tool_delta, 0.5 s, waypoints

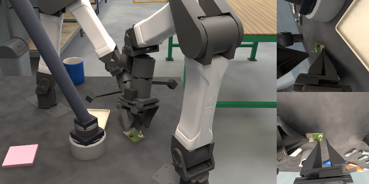R 16 455 648, -14 96 -23, 77 -4 -64, 20. L -41 491 677, 28 57 -77, -19 82 54, 0. Camera 505, 0 48 88, 100 1 0

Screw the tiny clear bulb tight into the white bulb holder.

R496496506502501499496 L500500500500500500500
